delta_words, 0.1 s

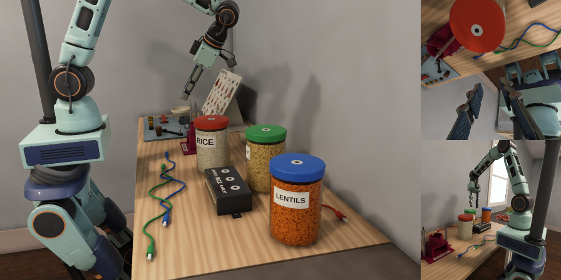R -86 192 1100, -49 82 30, -11 28 -95, 38. Base. Camera 487, -1 32 95, 100 4 0

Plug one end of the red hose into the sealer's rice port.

R right 30 down 11 near 42 tipnear 1 ccw 9 tipright 6 B500500500
